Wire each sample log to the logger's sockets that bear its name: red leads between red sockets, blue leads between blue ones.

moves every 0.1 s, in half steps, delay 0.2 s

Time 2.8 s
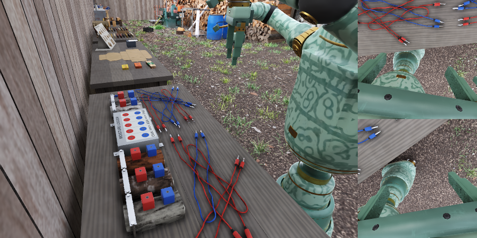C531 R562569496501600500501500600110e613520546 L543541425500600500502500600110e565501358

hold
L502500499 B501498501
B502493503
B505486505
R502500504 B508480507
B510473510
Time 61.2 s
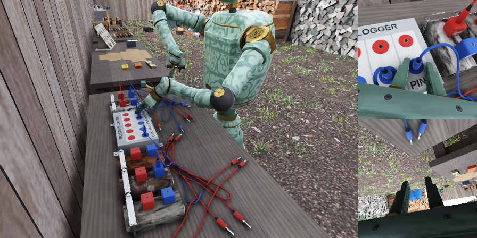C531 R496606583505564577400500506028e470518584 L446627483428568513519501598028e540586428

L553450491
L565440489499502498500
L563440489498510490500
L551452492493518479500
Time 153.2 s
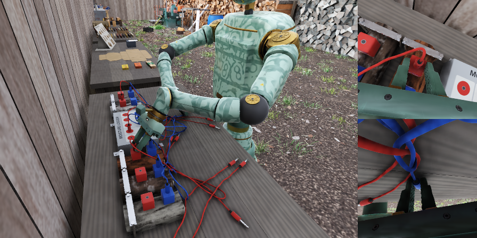C531 R510644502538581545423500564012e482570544 L459621400445577467448500585028e554574386

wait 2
R496492512498498501500 L512482508
R493484529498496501500e493494529 L527462517
R483482554500492500500e489488552 L542440524
R476484577502488499500e487484564 L554426525501502497500
R470486590502484499500e489480574 L565424512507506486500
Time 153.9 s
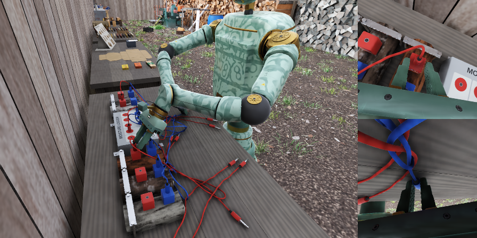C531 R508642506536582545422501562012e481568550 L462616402445577467448499585028e556571384

R469488599503482501500e494482585 L575432493513510475500
R470490601503482501500 L586446467516512470500
R469490599502482499500 L593462449517514467500
R471486592502484499500 L593474436517514463500
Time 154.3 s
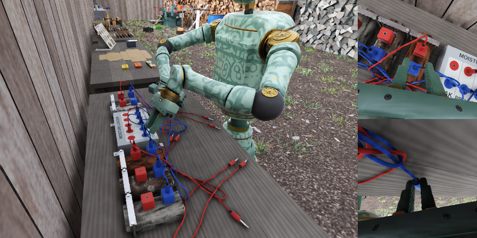C531 R502639525531582549415500553012e479565567 L477602403453584475453500588028e565562376

R473478582500486500500 L587484434518516460500
R476454553497492503500 L567488447515514463500
R479430522492500506500 L546494464512512471500
R470412495479508511500 L523498482508506482500
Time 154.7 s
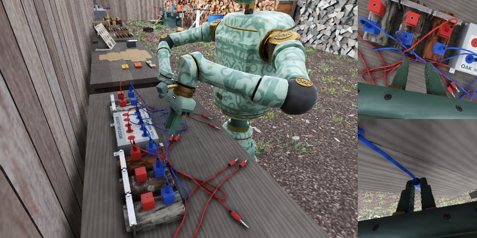C531 R496635544525582551410500543012e481558583 L495597390474596490462500593028e577554370

R459408480466514518500e520450565 L508500492
R444410469460518523500e526464563
R432420461457520526500e526474552 L501498502
R419430451456520529500
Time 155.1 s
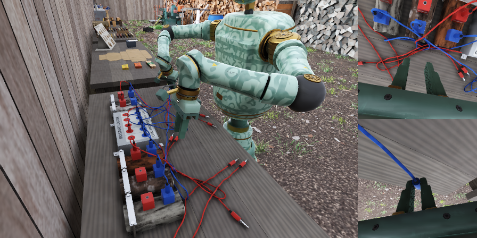C531 R488617542519592534413500549012e485548595 L499597387484599495466499594028e577553370

R411440446456520531500
R405452442455520534500
R401464439457522537500
R404476440458522539500
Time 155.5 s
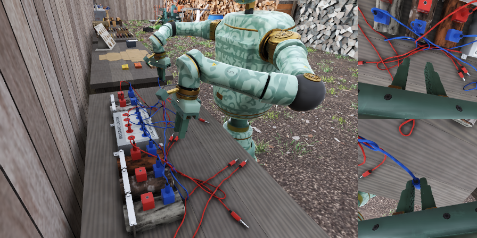C531 R471603531501600501421500562012e488546601 L499597387484599495466500594028e577553370

R408488440458520541500
R414500444460520545500
R424512451463522546500
R438528459466522544500
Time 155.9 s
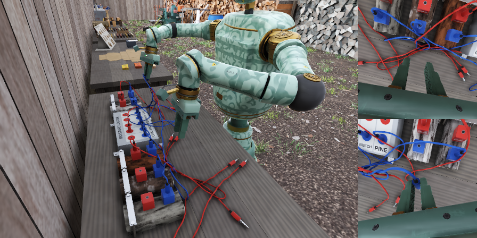C531 R451599519472592474432500573012e489551602 L499597387484599495466500594028e577553370

R451540466471522540500
R469544478479528528500
R484542487489536515500
R495532493497536508500
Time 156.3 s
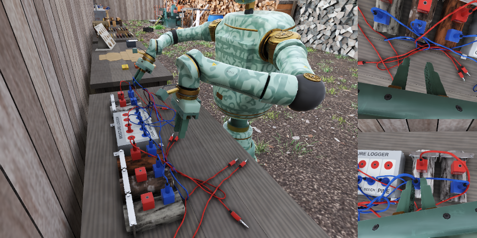C531 R439605511443573463445499584012e490562600 L499597387484599495466500594028e577553370

R500518496499530503500
R502506499500518500500
hold
hold
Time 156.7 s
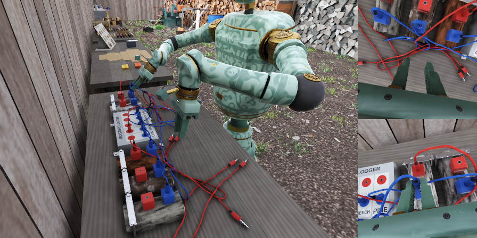C531 R437610509432569475466500594012e488568594 L499597387484599495466500594028e577553370

hold
hold
R502500499 L502500499
hold
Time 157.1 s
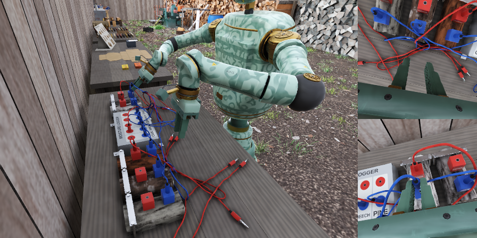C531 R437610509432569476467500594012e488568594 L499597387484599495466500594028e577553370

hold
hold
hold
hold
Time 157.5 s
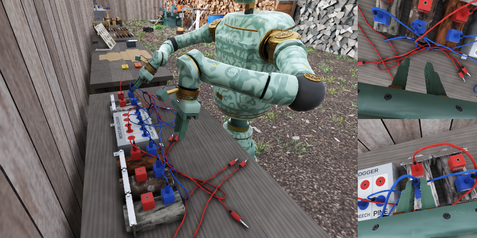C531 R437611509432569476467500594012e488568594 L499597387484599495466500594028e577553370

R500508500
R500516500
R500520500
R500520500
